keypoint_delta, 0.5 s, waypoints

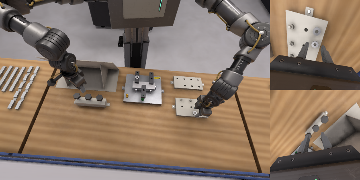R -262 630 353, 0 100 0, -78 0 62, 40. L 409 807 297, 0 100 0, -7 0 -100, 42. Base. Camera 857, 3 88 48, 100 -3 0

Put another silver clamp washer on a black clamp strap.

R500500500 L500517500 B500500500
